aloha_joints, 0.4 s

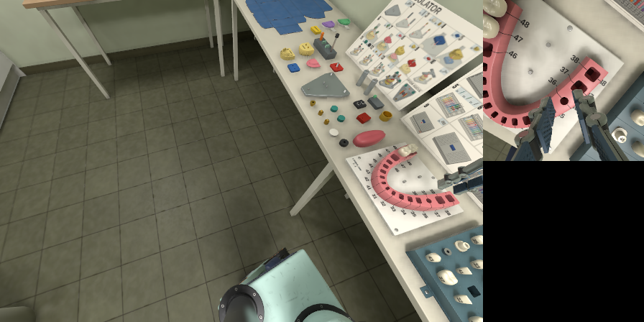R joints -5 30 6 93 -3 57 -25, 546 89 123, 0 0 -100, 60 -80 0, 28. Torso joints 345. Base. Camera -48 192 614, 24 43 -87, 87 -49 0
[-0.089, 0.529, 0.107, 1.616, -0.059, 0.997, -0.433, 0.20, 0.345, 0.000, 0.000, 0.000]

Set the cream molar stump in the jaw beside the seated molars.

[0.184, 0.444, 0.194, 1.793, -0.113, 0.919, -1.124, 0.20, 0.345, 0.000, 0.000, 0.000]
